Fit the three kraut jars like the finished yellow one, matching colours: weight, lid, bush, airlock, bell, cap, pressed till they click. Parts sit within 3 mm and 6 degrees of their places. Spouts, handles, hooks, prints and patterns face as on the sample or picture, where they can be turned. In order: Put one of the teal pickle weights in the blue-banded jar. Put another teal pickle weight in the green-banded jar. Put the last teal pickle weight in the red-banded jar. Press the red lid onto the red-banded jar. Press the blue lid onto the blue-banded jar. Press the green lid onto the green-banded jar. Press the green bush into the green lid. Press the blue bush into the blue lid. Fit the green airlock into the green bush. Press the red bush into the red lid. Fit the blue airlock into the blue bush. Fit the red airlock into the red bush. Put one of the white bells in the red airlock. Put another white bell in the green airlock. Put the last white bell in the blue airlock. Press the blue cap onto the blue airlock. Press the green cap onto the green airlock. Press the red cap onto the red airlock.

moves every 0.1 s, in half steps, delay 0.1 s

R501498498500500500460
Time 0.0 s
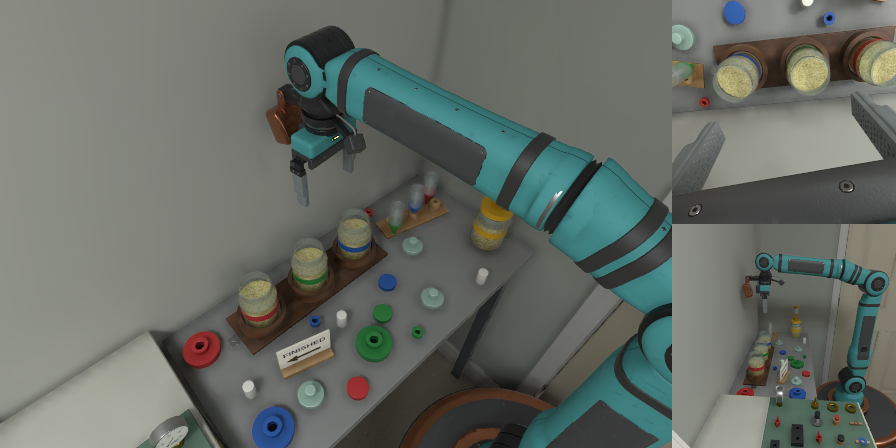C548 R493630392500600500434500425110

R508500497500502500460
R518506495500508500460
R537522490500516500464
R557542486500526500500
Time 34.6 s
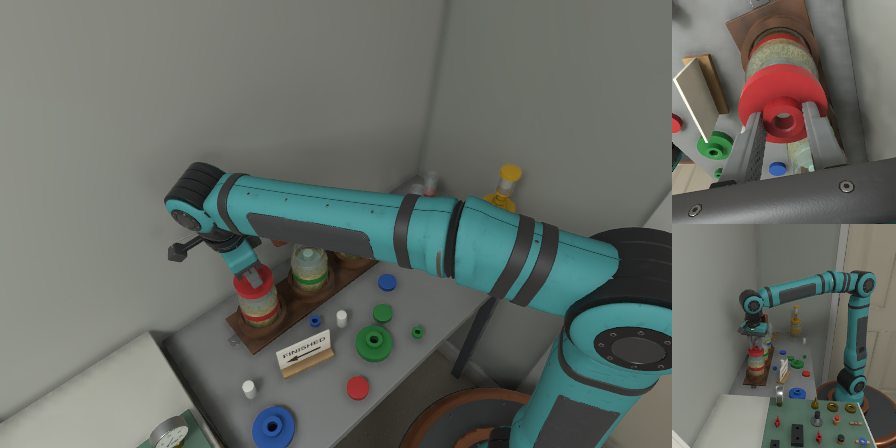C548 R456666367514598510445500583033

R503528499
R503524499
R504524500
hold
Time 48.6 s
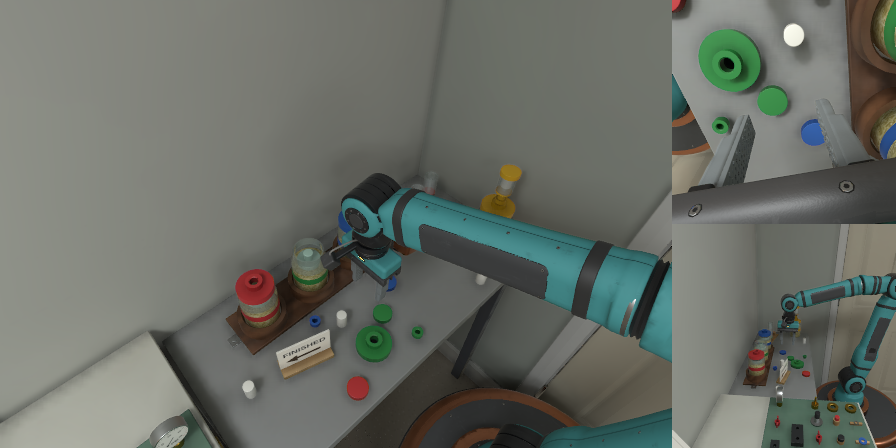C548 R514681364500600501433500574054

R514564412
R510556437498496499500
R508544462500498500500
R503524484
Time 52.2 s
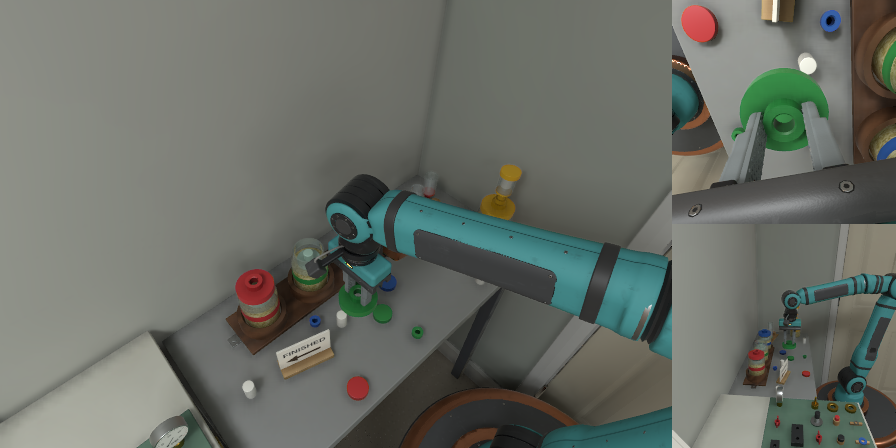C548 R504668364500600500431501572032

R415452594
R414462596
R419474589
R428486580
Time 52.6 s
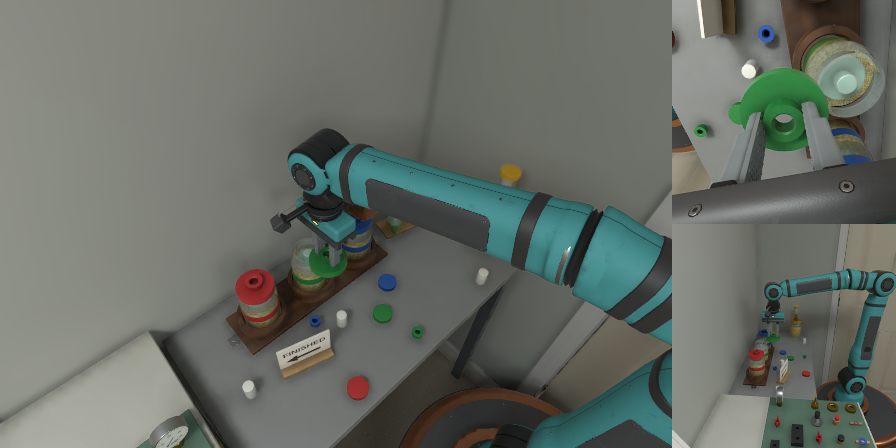C548 R489661380501600499431501572032

R448502558
R469512536
R487512514
R497506503
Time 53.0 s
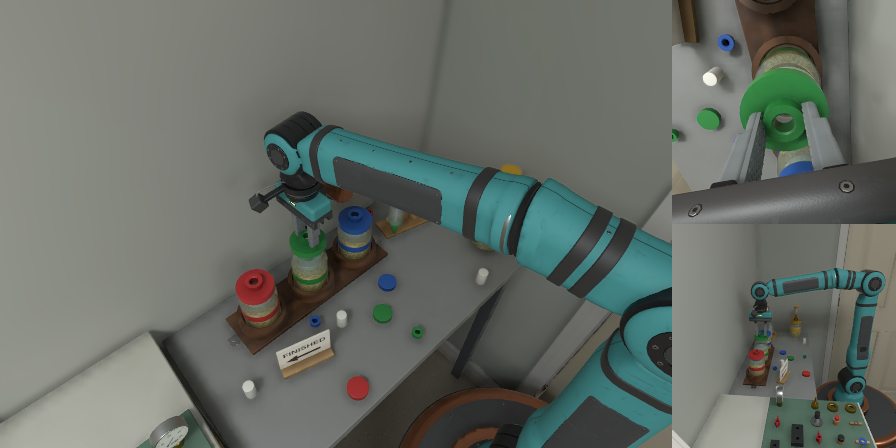C548 R481662388501600500431501572032

hold
hold
hold
R503510499
R503524499
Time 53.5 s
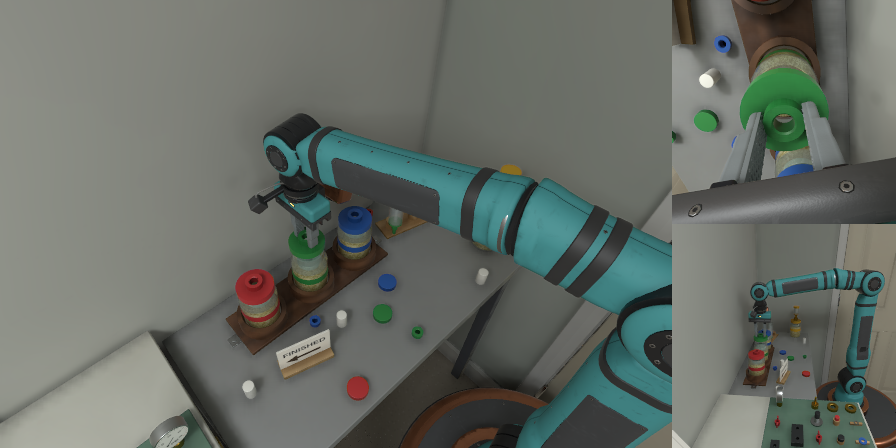C548 R481663388500600500431500572032

R503532499
R502532501
R503528499
R503528499
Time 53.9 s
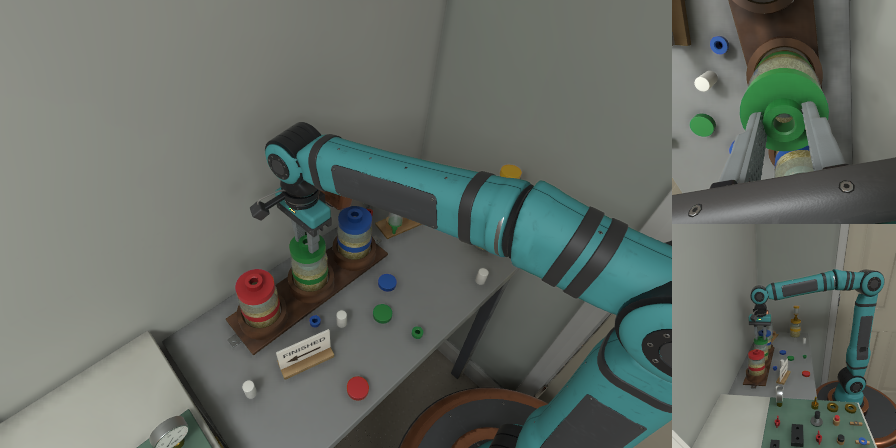C548 R481668389501600500431501572032

R501524498
R501526498
hold
R501526498500500500500
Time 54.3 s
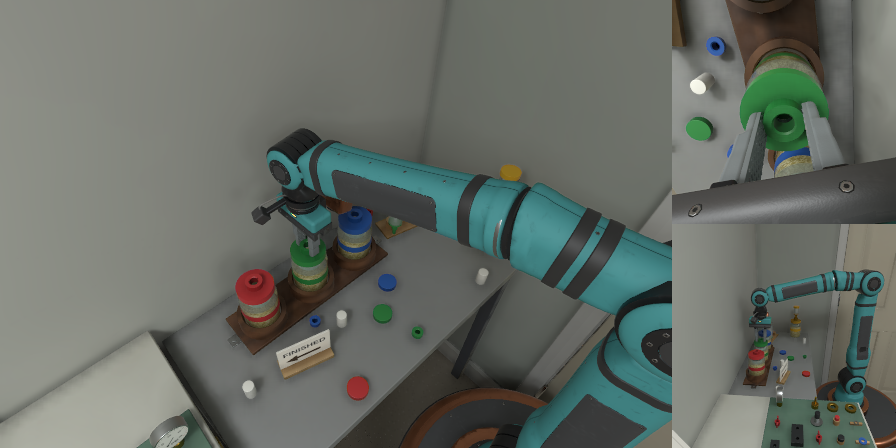C548 R481670389500600500431500572032

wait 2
R501510498
R501496498
R501494498
hold
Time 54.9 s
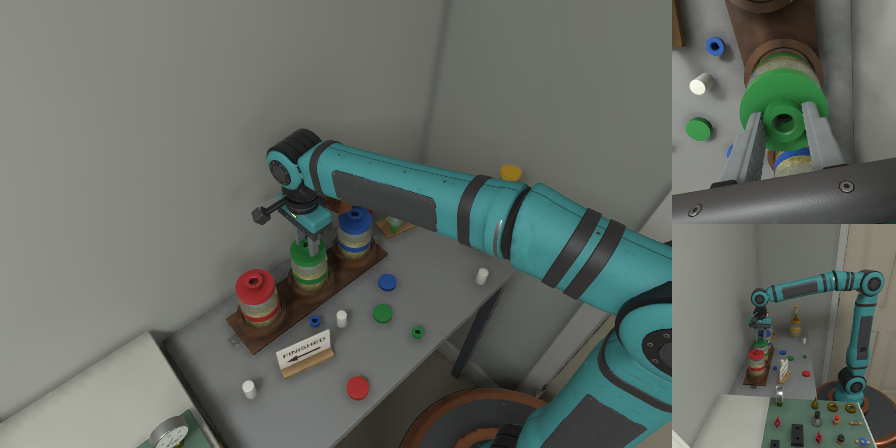C548 R481670389500600500431500572032

hold
R503496499500500500516
R503498499
hold
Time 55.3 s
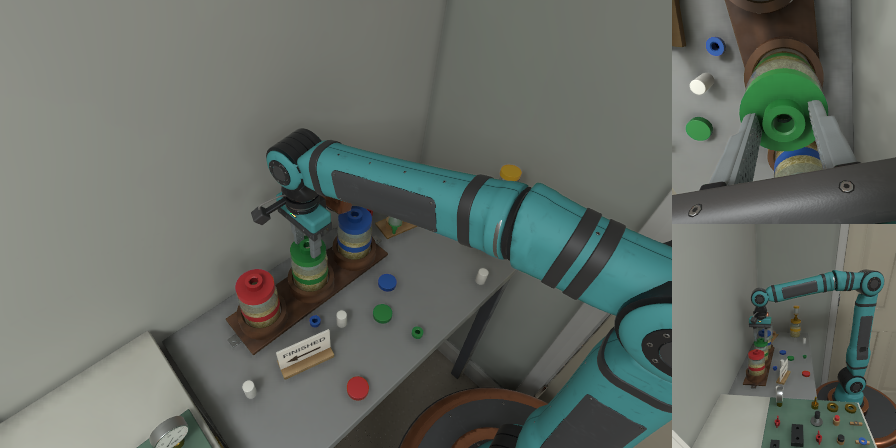C548 R481670389500600500431500572048

hold
R501498498
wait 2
R503482499
R505468498
R517460490500502500500
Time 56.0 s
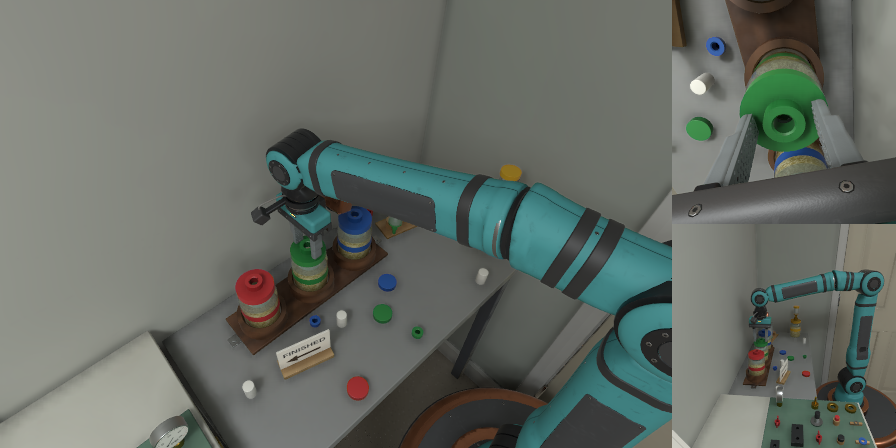C548 R481669389501600500431500572048

R537468481499506502500
R565486465500510500500
R592504455500514500500
R607518445500516500500
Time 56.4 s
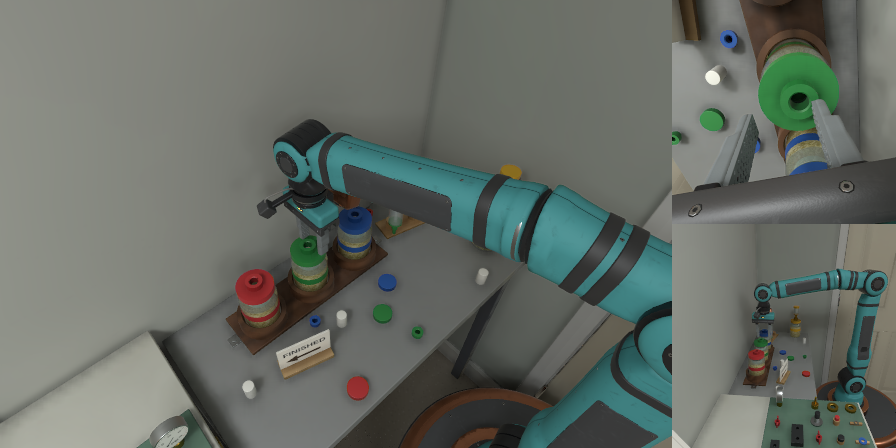C548 R489664385500600500434500575048

R613530441500518500500
R613536441500518500500
R613542441500520500496
R611544442500520500500
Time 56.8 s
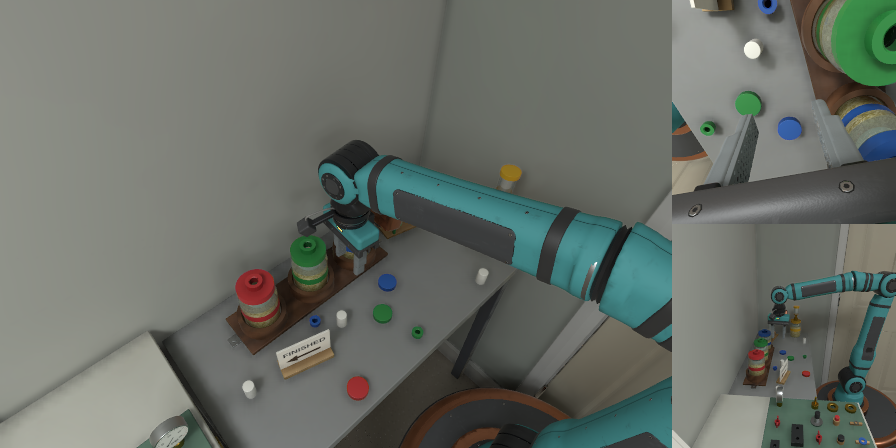C548 R508670375500600500442500582048

R609548441500522500500
R601554439501524498500
R596562442501528498500
R583572445501528498500
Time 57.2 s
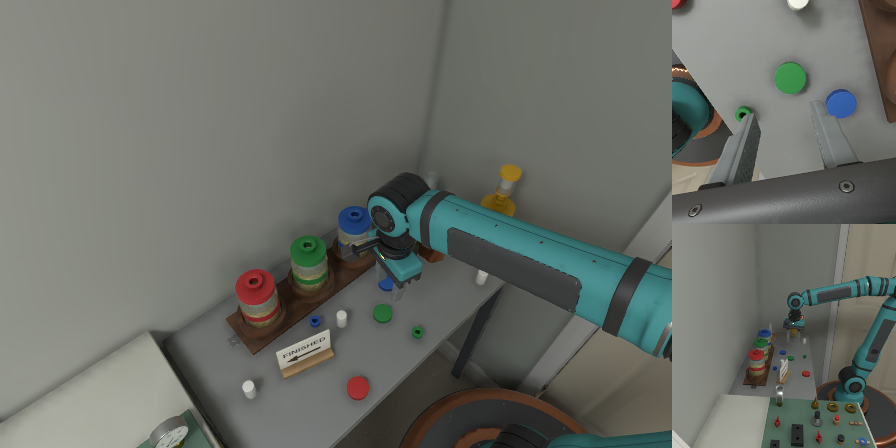C548 R527679365499600500454500589044

R571578453498524499500
R548570466498516499500
R526554481
R510530493501504498500
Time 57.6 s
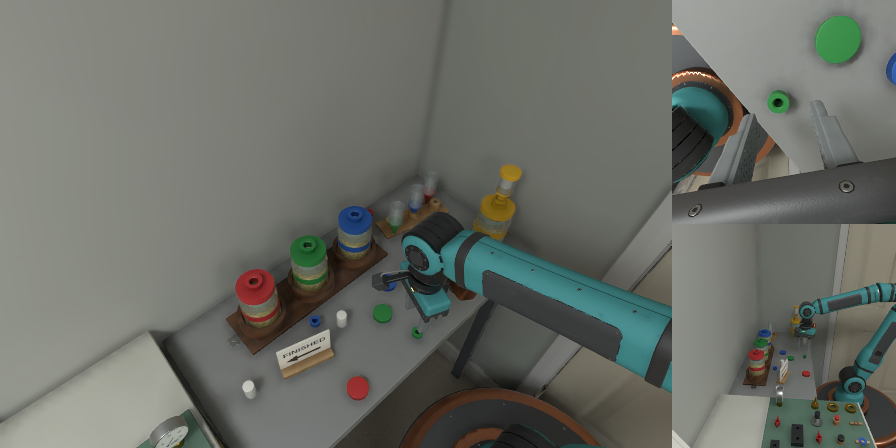C548 R538692357500600500467500594044

R503512497
hold
hold
hold
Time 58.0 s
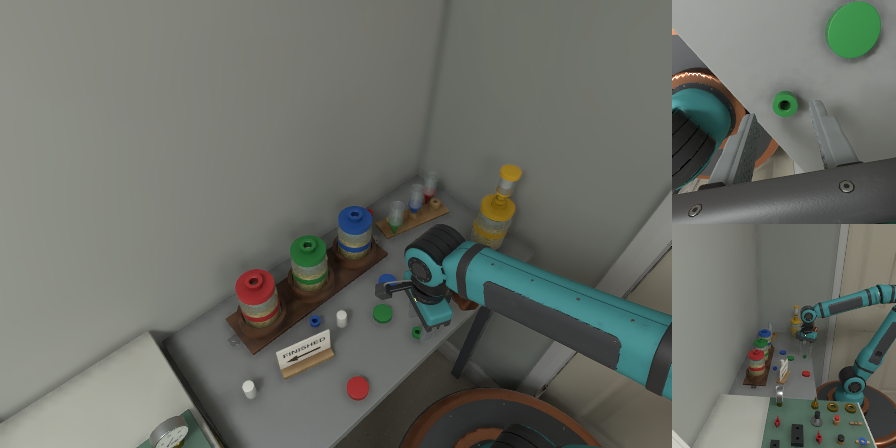C548 R539695356500600500468500595044

R502514501
R502530501
R502540501
R500536500
R501522498
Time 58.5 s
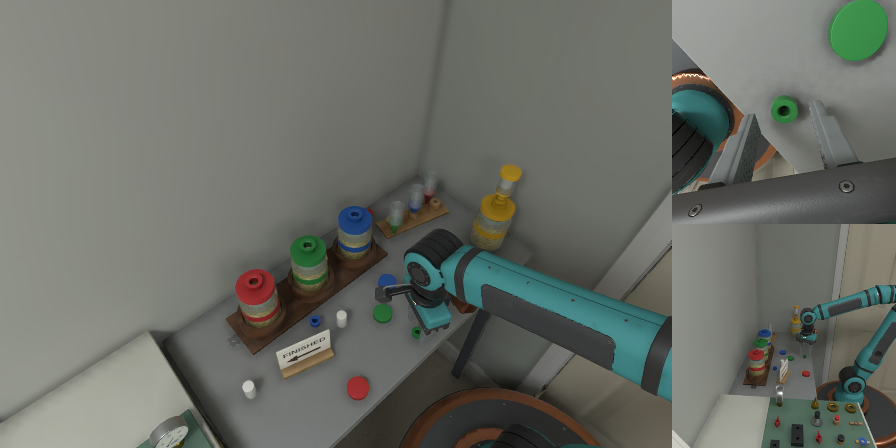C548 R539700357500600500468500595044

hold
hold
R501498498499500502460
R500498500499500502460
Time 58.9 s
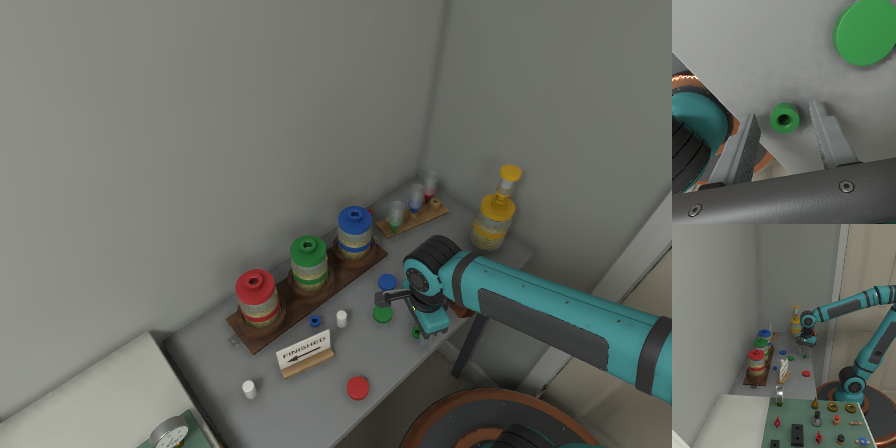C548 R539702357500600500468500595044

R500498500500500500460
R502500501500500500477
hold
hold
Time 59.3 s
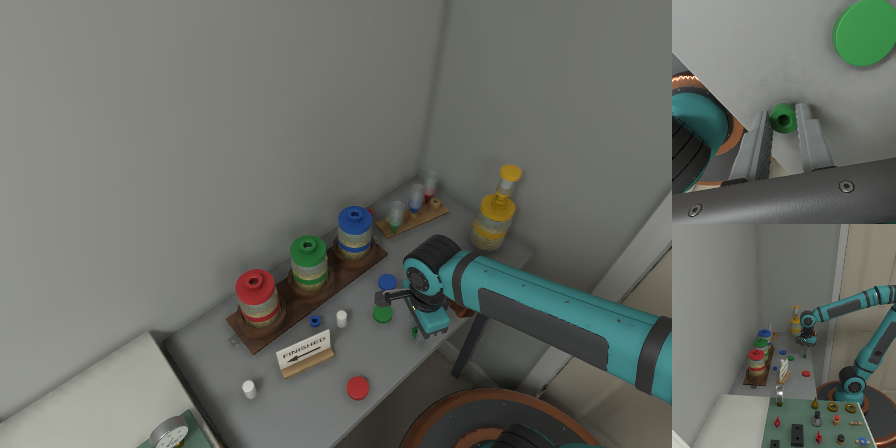C548 R539702357500600500468500595022

hold
R498486499
R492468503
R474444515500504500500
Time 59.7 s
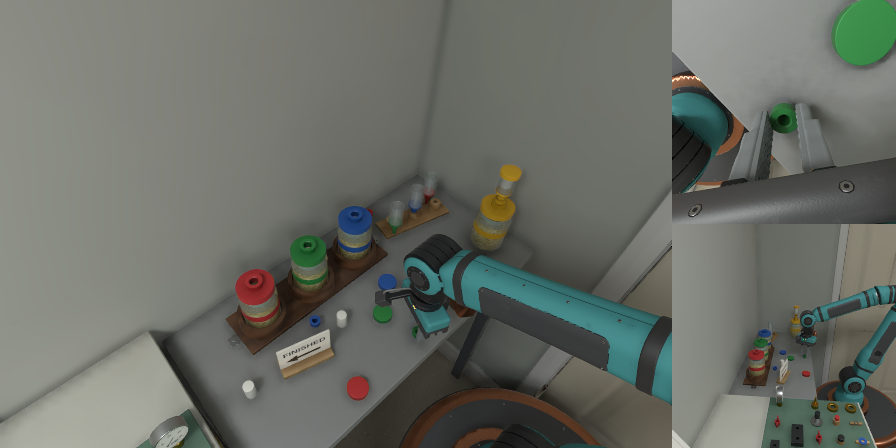C548 R539700357500600500468500595022

R453428527500508500500
R430422539500514500500
R416420546500516500500
R408424549500516500500
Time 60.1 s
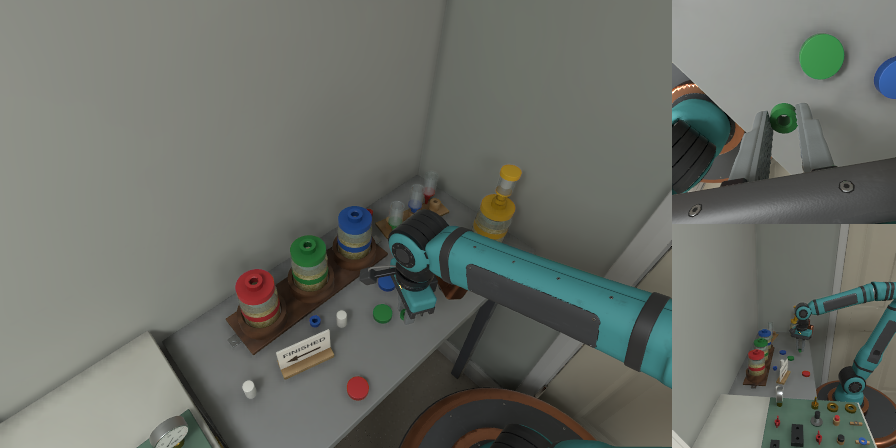C548 R528687363500600500475500597022

R406426550500516500500
R406428550499516502500
R405428552501516503500
R405430552501516503500
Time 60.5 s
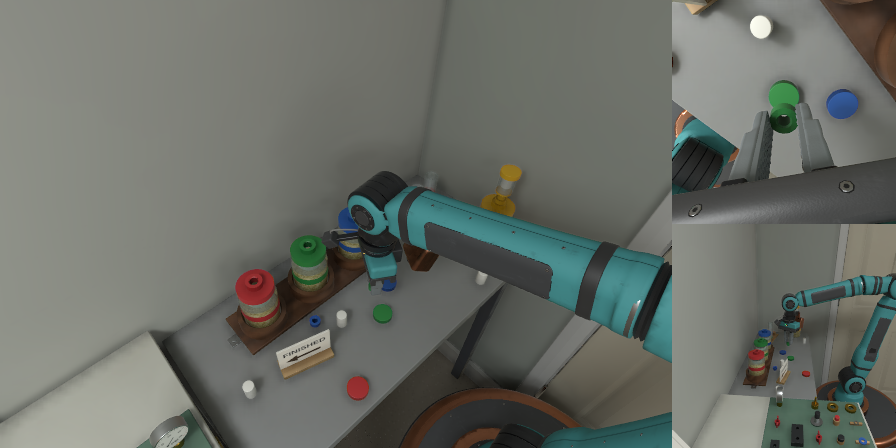C548 R511675372500600500484500599022

R405432552502516501500
R404434554500516500500
R404436554499518502500
R410448550499516502500
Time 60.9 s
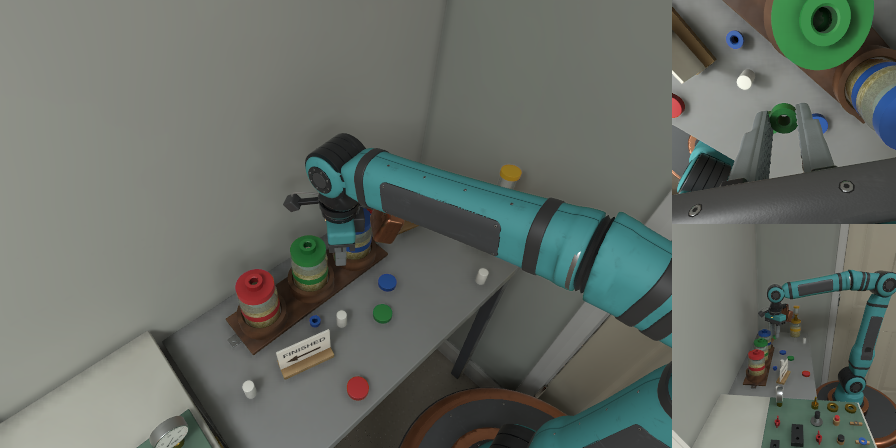C548 R494663382500600500494500600022

R419462545499514502500
R441484531500510500500
R463500521
R483506508502504501500
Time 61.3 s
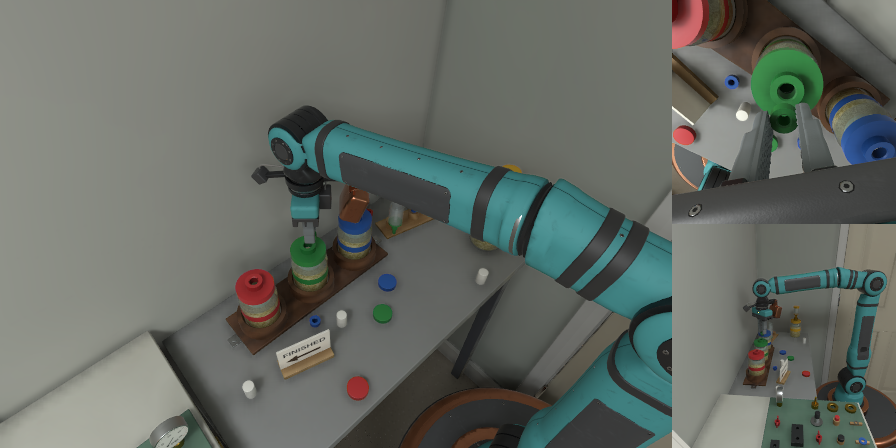C548 R482659388500600500501500600022

hold
hold
hold
R503498499
hold
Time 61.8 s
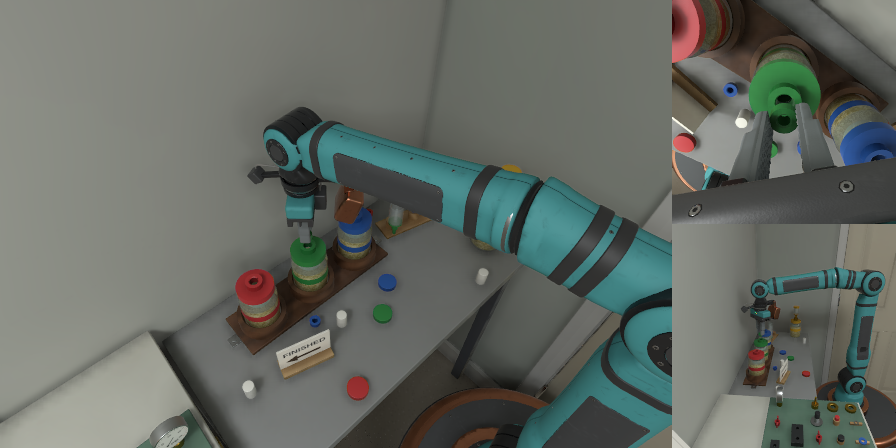C548 R481660389500600500502500600022

hold
R504498500
hold
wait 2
R501510498
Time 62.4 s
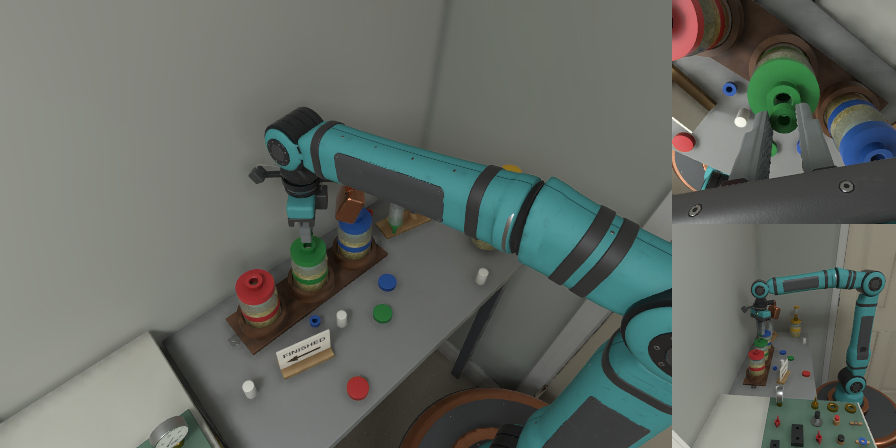C548 R482660389500600500502500600022

R501520498
R501530498
R501530498
R501528498
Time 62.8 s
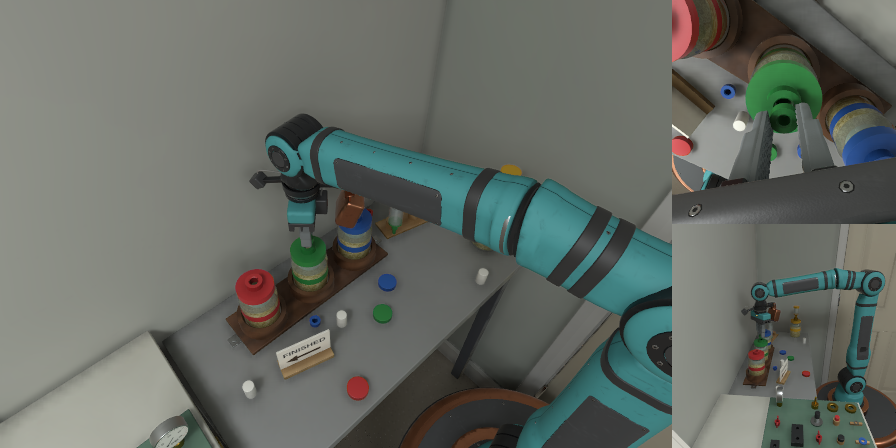C548 R482664389500600500502500600022

R501524498
R503524499
R503524499
R503526499
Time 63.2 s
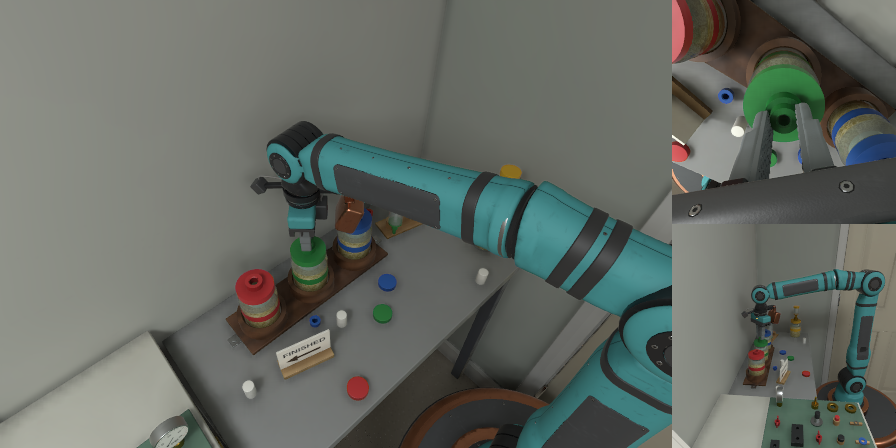C548 R481666389499600501503499600022

hold
hold
hold
hold
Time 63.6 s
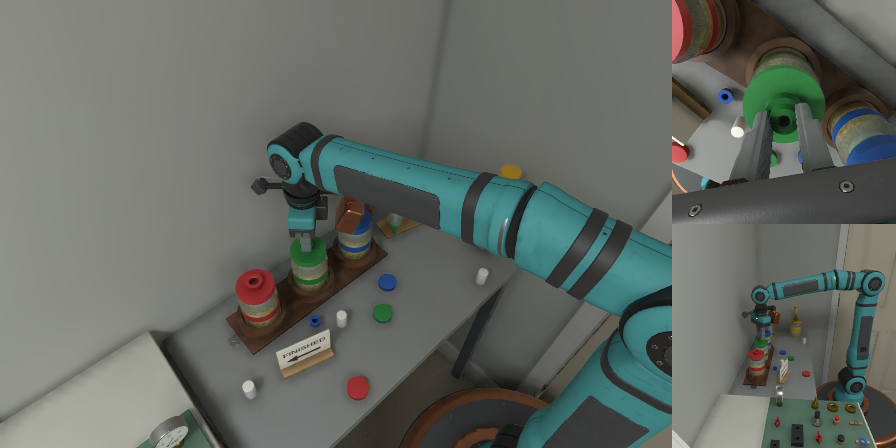C548 R481667389499600501503499600021

R503508499
R503496499
R503492499
hold
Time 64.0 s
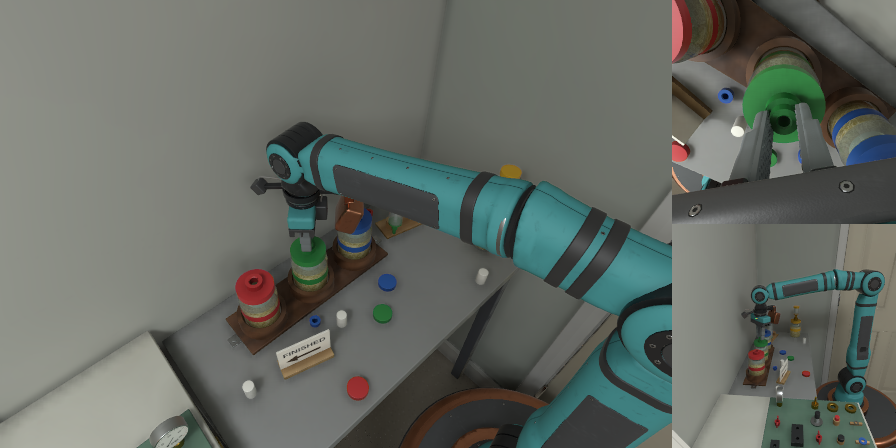C548 R481667389500600500502500600021

hold
R503494499500500500517
R503496499
R501498498
hold
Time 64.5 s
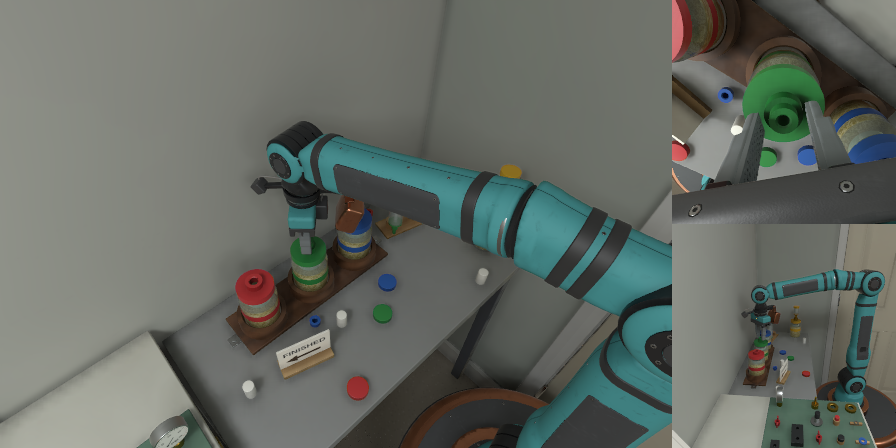C548 R482666389500600500502500600038

hold
hold
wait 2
R503482499
R502470495499502502500
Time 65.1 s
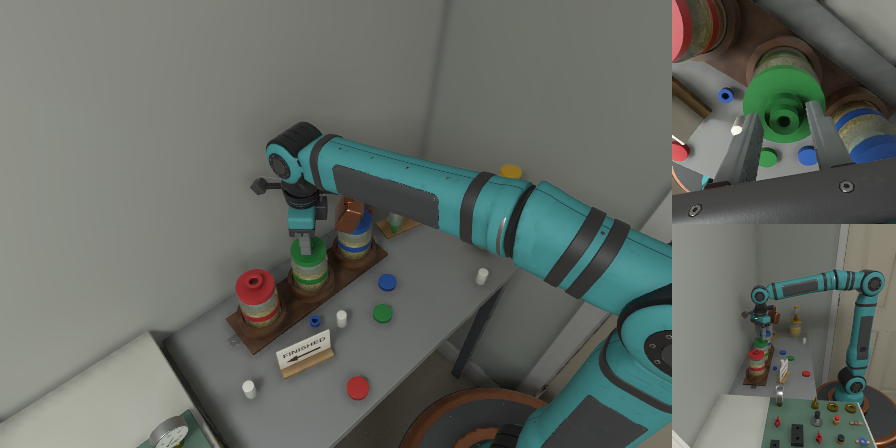C548 R481666389500600500502500600038

R504460482499506506500
R505466465500510511500
R508484438502518516500
R510508417503524519500
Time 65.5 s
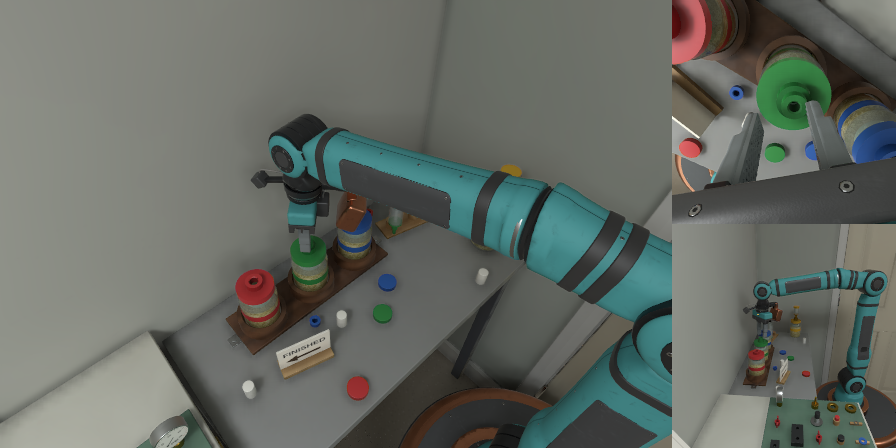C548 R482661384495600500508500600038

R512536407504526521500
R510560413504524521500
R508586432503520519500
R505606448502518516500
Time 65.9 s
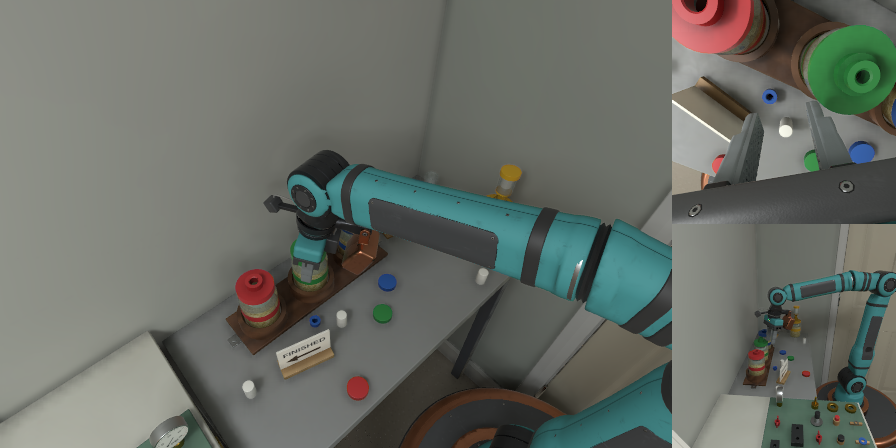C548 R484670368483598505523500597038

R504616467503516512500
R503614477502514510500
R503592488503508508500
R502564495502504505500
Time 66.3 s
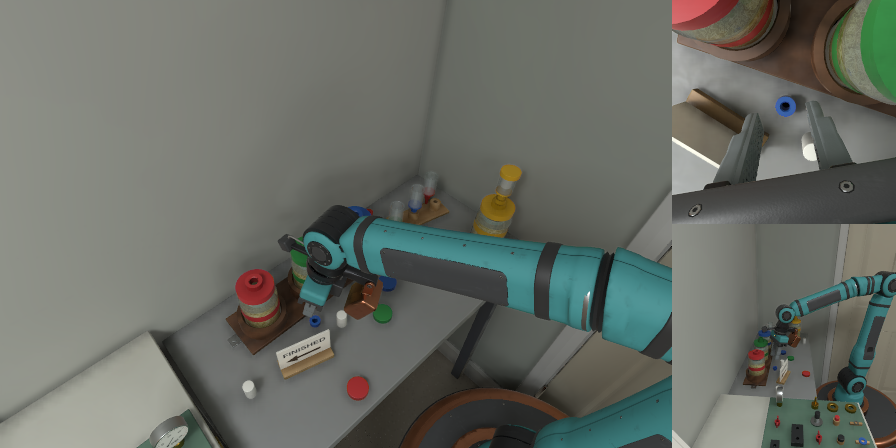C548 R484690364477597508531500595038

R503532499501502503500
R503512499
hold
hold
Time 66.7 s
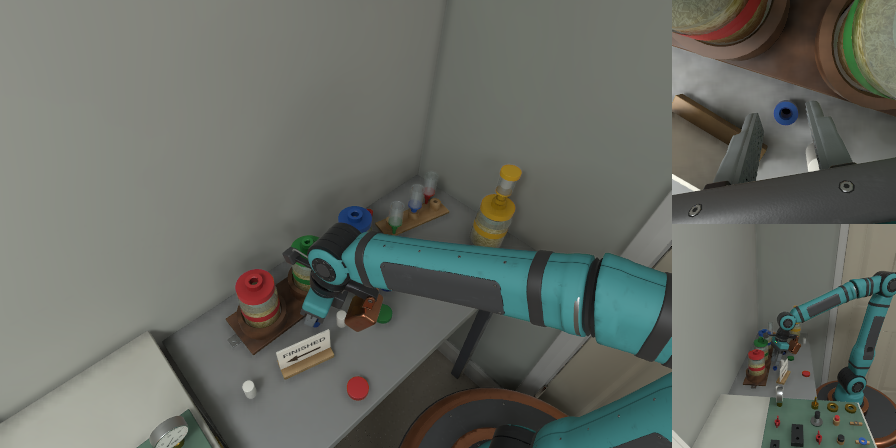C548 R484695364476597508532500595038

hold
R501512498
R503526499
R503538499
R500534500
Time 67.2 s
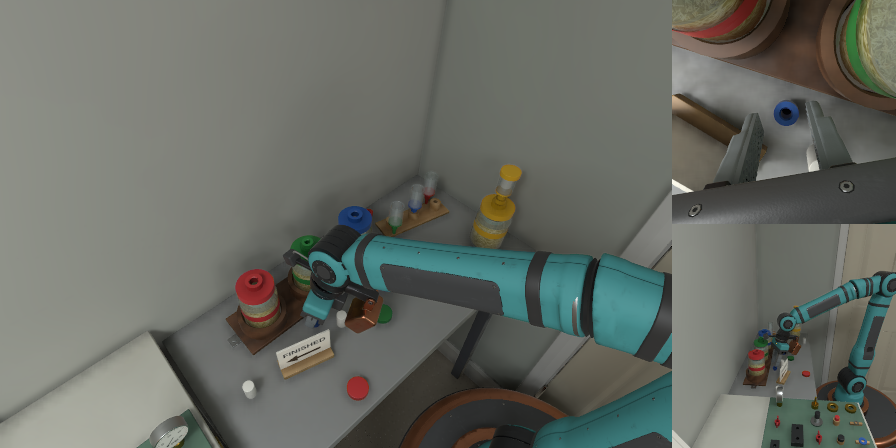C548 R484698364476597508532500595038

R501522498
hold
hold
hold
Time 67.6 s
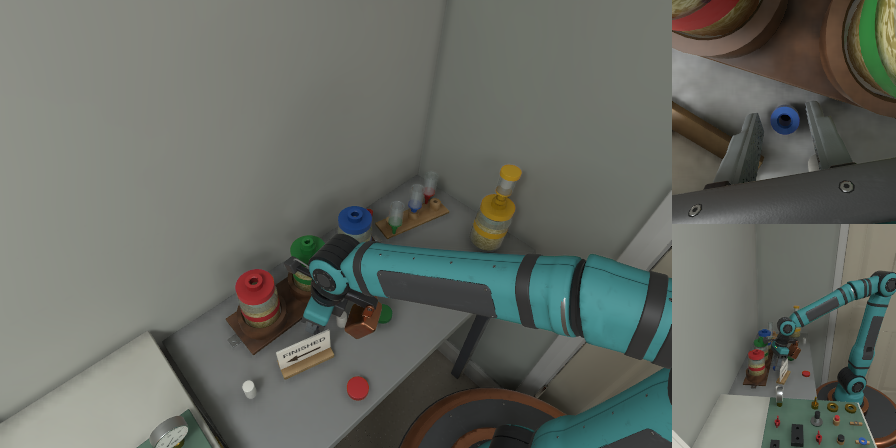C548 R484702364476597508532500595038

R502498501500500500462
hold
hold
hold
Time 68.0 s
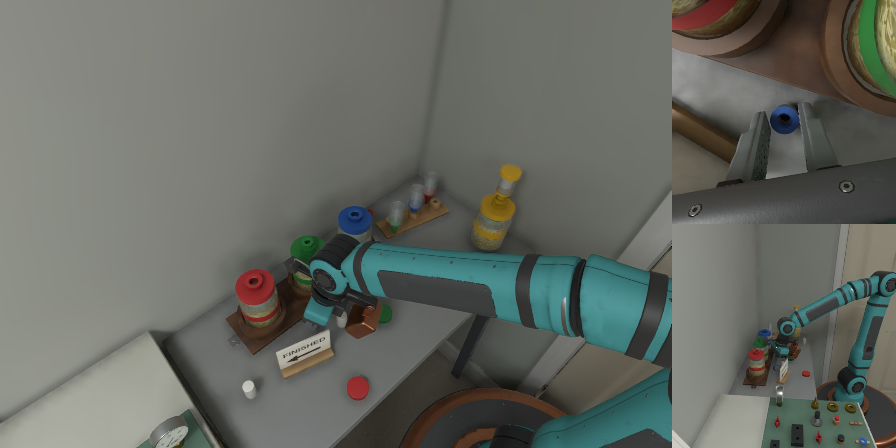C548 R484702364476597508532500595023

R501498498
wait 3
R502482501
R505464504
R519436517500498500500
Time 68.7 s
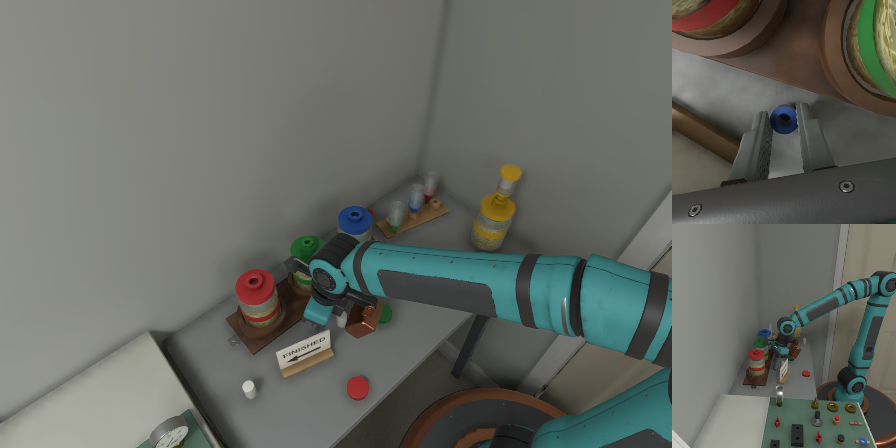C548 R484699364476597508532500595023

R535416535500496500500
R552406556500492500500
R562406569500490500500
R560412581500490500500
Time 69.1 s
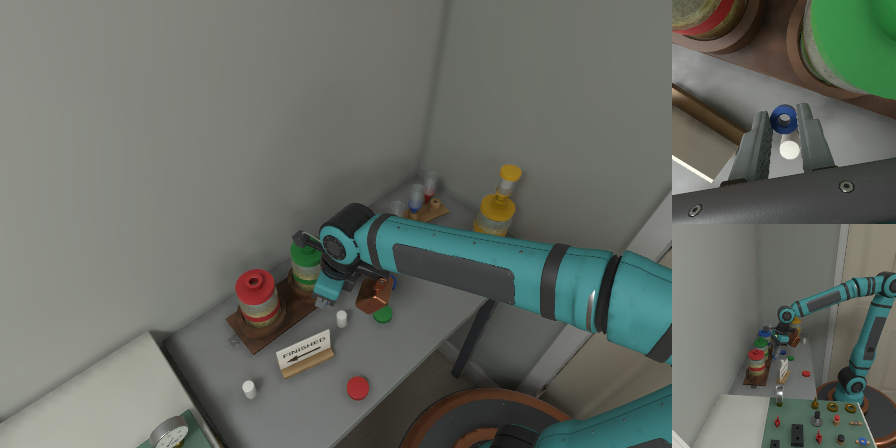C548 R492684372475597507528500596023

R557414588502492501500
R550416596502494501500
R542418599501494498500
R536418603501494498500
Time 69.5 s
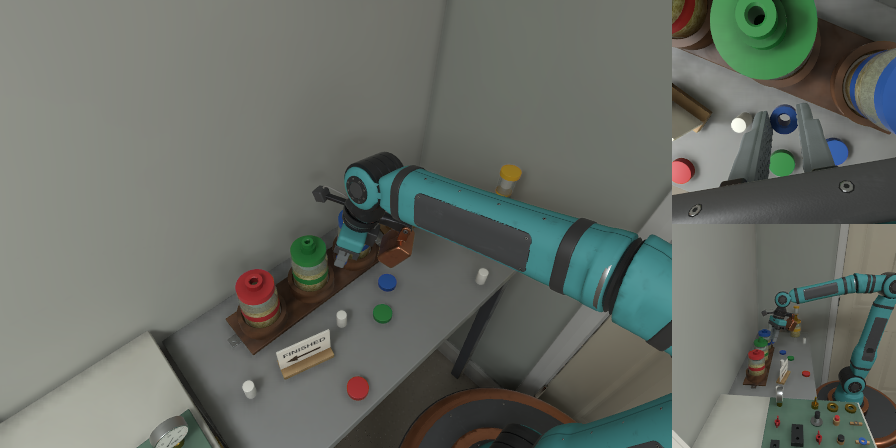C548 R501669388474596506524501597023

R530424605501494498500
R526438599
R522456588502496501500
R517482562
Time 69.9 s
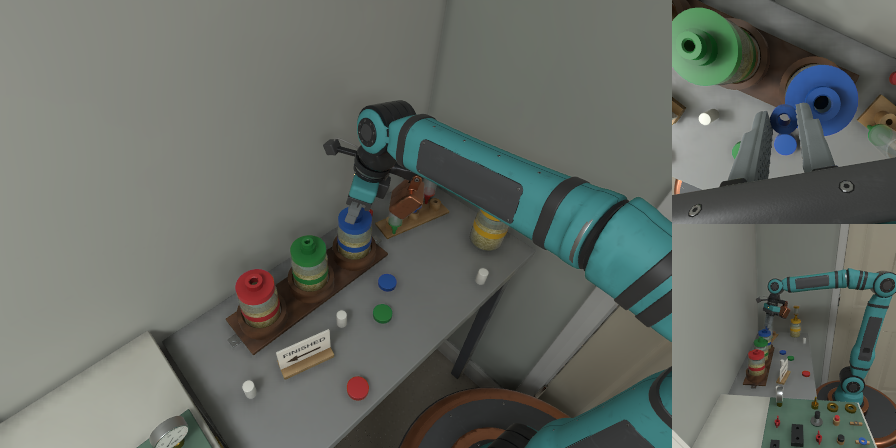C548 R505658406475597505520501598023

R509502539
R506510516
hold
hold
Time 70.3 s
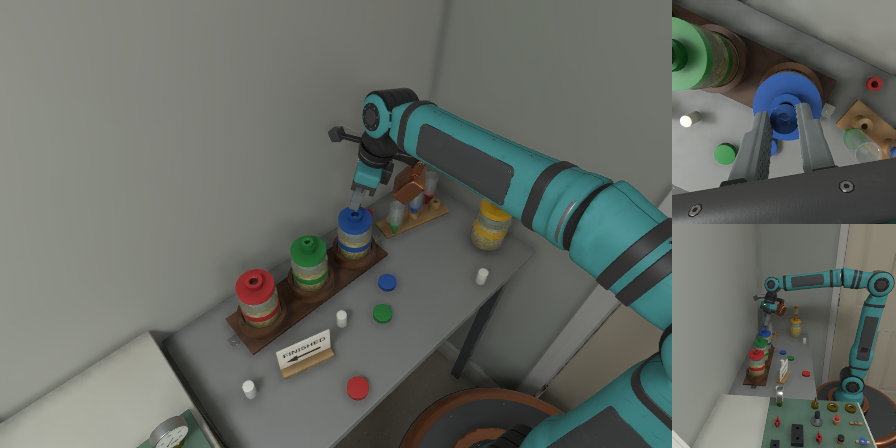C548 R507659411474597505520500598023

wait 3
R499498497
R497498497
hold
hold
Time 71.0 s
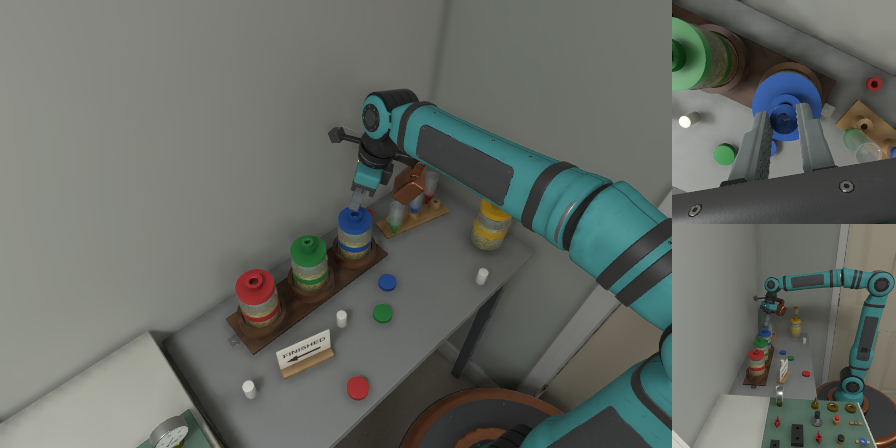C548 R506659411475597505520500598023

hold
R503508499
R503520499
R503528499
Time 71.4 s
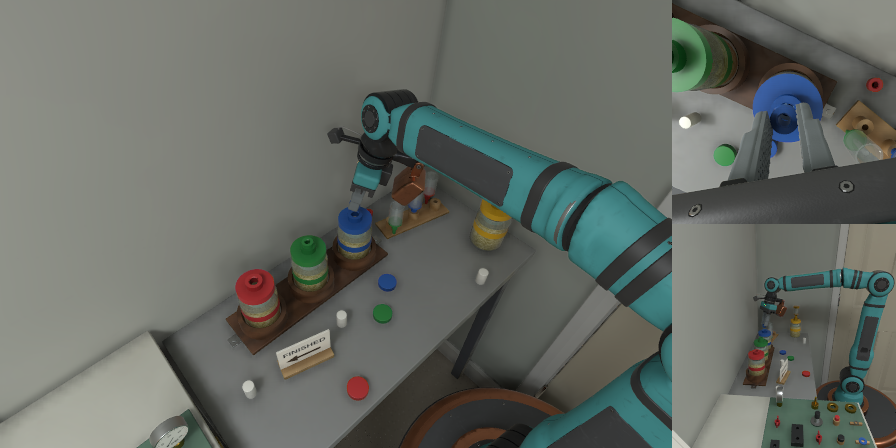C548 R506661411474597505520500598023

R501530498
R501528498
R499526497
R499522497
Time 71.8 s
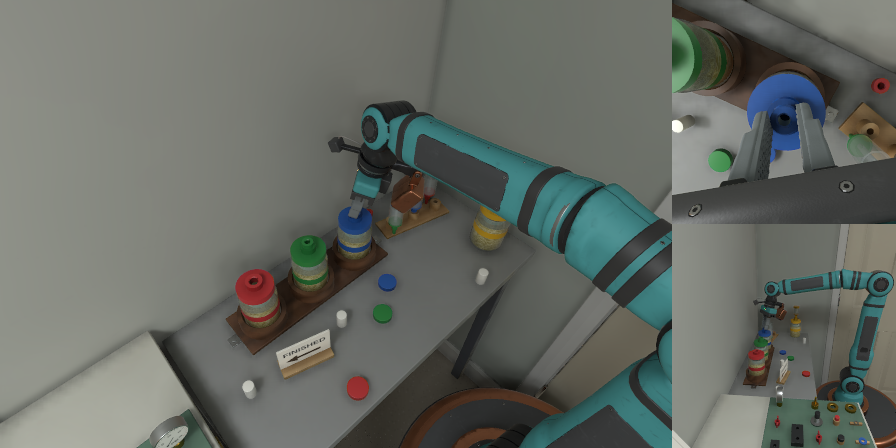C548 R506665411474597505520500598023

R496524498
R496526498
hold
hold
